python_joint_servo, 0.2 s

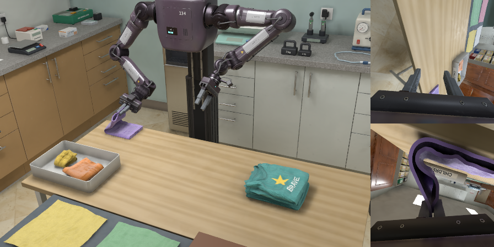R joints 11 41 -81 98 72 -16 12, 476 -168 93, 99 0 -12, -4 93 -37, 5. L joints -18 95 -47 143 28 -36 -28, 360 229 158, 72 -19 -67, 64 -18 74, 50. Torso joints 822. Base. Camera 1886 1013 985, -76 -44 -47, -47 88 -5
right.servo_j([0.193, 0.713, -1.419, 1.715, 1.251, -0.285, 0.217])
right.gripper.move(0.005)
left.servo_j([-0.306, 1.661, -0.821, 2.502, 0.483, -0.621, -0.492])
left.gripper.move(0.050)
torso.move(0.822)
base.move(0.000, 0.000, 0.000)

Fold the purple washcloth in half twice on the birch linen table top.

right.servo_j([0.172, 0.667, -1.396, 1.695, 1.251, -0.284, 0.035])
left.servo_j([-0.307, 1.657, -0.822, 2.500, 0.484, -0.620, -0.495])
torso.move(0.823)
base.move(0.000, 0.000, 0.001)
